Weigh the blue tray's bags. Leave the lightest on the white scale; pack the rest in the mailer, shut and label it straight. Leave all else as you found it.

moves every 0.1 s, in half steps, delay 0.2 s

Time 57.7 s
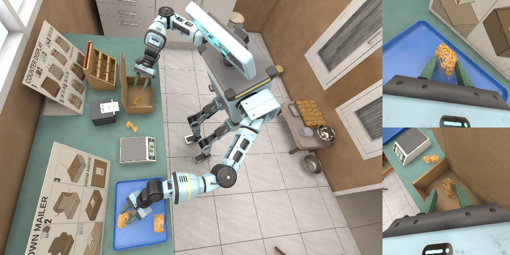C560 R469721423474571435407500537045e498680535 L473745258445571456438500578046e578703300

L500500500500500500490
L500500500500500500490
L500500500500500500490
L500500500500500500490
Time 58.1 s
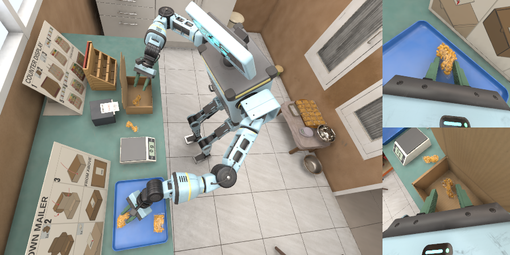C560 R469721423474571435407500537045e498680535 L473745258445571456438500578033e578703300

L500500500500500500490
hold
hold
hold
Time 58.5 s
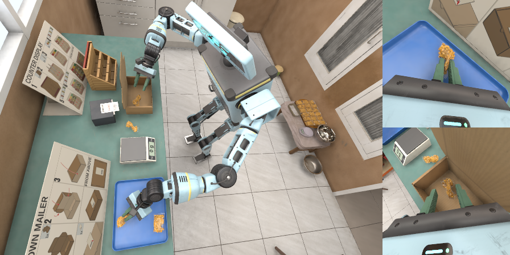C560 R469721423474571435407500537045e498680535 L473745258445571456438500578012e578703300

hold
hold
hold
hold
hold
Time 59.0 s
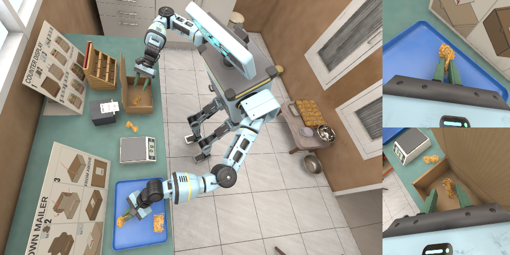C560 R469721423474571435407500537045e498680535 L473745258445571456438500578011e578703300

hold
hold
hold
hold
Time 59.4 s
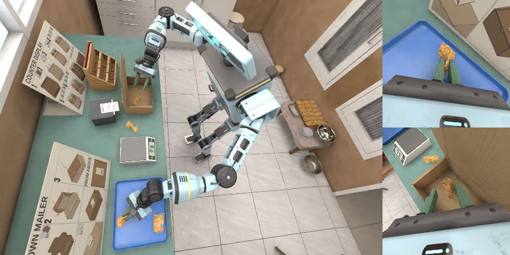C560 R469721423474571435407500537045e498680535 L473745258445571456438500578011e578703300

hold
hold
hold
hold
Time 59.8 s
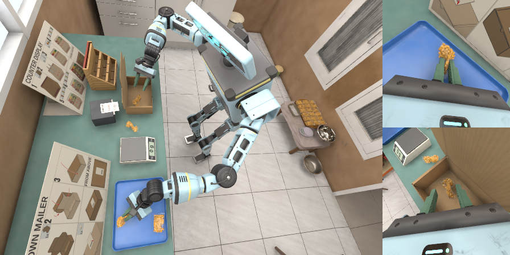C560 R469721423474571435407500537045e498680535 L473745258445571456438500578011e578703300

hold
hold
L500478500
L500456500
L500434510500502500500
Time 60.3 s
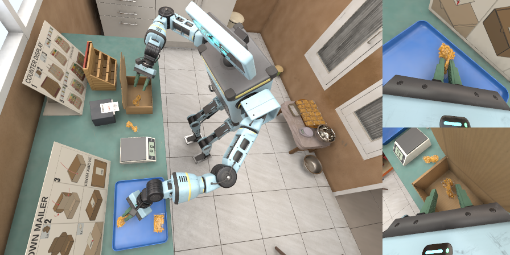C560 R469721423474571435407500537045e498680535 L473745258445571456438500578011e578703300

L500426526500508500500
L497432554500518500500
L496450584500528500500
L495468601500534500500
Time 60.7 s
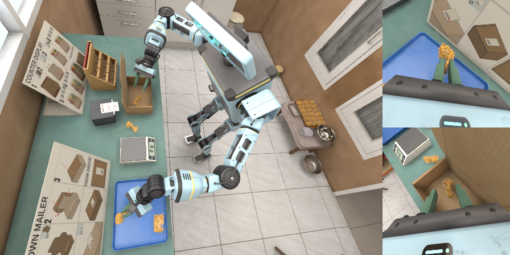C560 R469721423474571435407500537045e498680535 L473730262443571459441500581011e580699298

L496482610500534500500e516496493
L496494613500534500500
L495498614501536498500
L496502613501536498500
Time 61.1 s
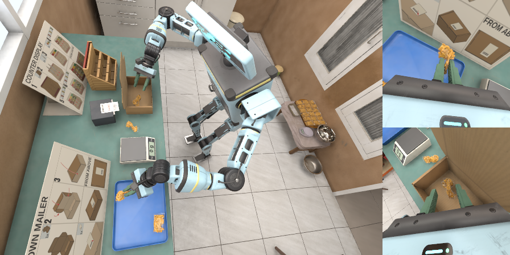C560 R469721423474571435407500537045e498680535 L472724284434570473463500593011e584697295

L496500613502536501500
L498502614502536501500
L498500614500534500500
L498500614500534500500e480502509
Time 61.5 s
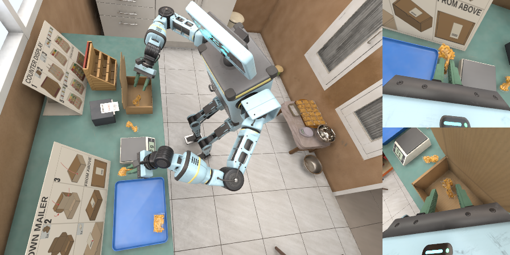C560 R469721423474571435407500537045e498680535 L471724309430571492489500599011e584699296

L500504608500534500500
L500518585500528500500
L499536561501520498500
L499546530
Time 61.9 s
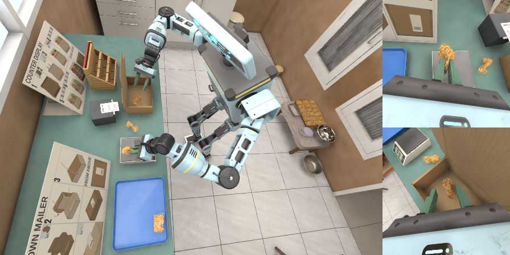C560 R469721423474571435407500537045e498680535 L471725333430571509514500599011e580700298

L501544508
L502526501
L500508500
hold
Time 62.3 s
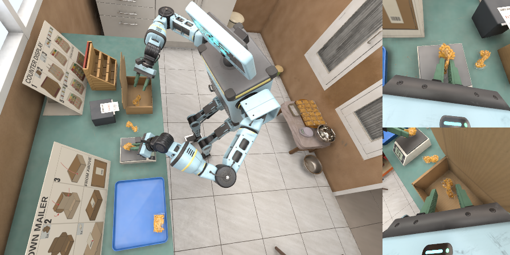C560 R469721423474571435407500537045e498680535 L471734339431571514520500598011e579705300

hold
hold
L500500500500500500540
L500500500500500500540
L500500500500500500540
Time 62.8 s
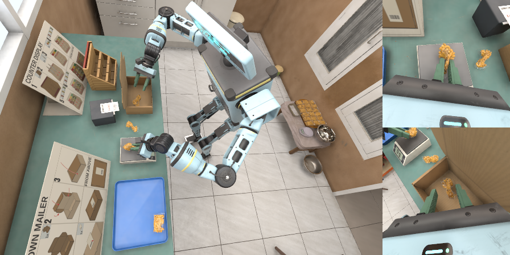C560 R469721423474571435407500537045e498680535 L471734339431571514520500598011e579705301

L500500500500500500540
L500500500500500500530
hold
hold
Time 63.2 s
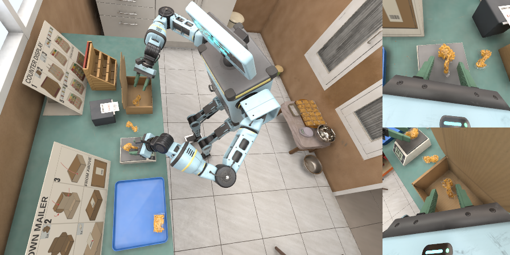C560 R469721423474571435407500537045e498680535 L471734339431571514520500598056e579705301

L500490500
L500478500
L500462500
L500452500
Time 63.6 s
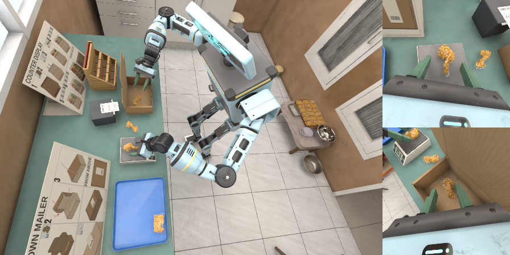C560 R469721423474571435407500537045e498680535 L471733339431571514520500598072e579705301

L500450500
L500462500
L500476500
hold
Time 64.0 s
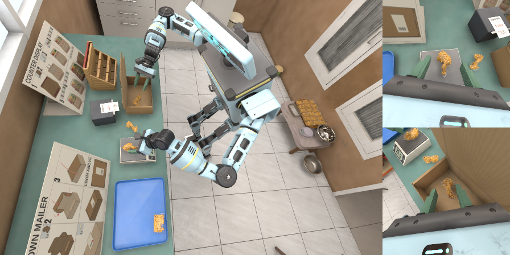C560 R469721423474571435407500537045e498680535 L471723339431571514520500598072e578701300

hold
R500500497500500500540 L501500496500500500532
R501498480500504500540 L510500478499498502500
R502498460499510502540 L522500456500494500500
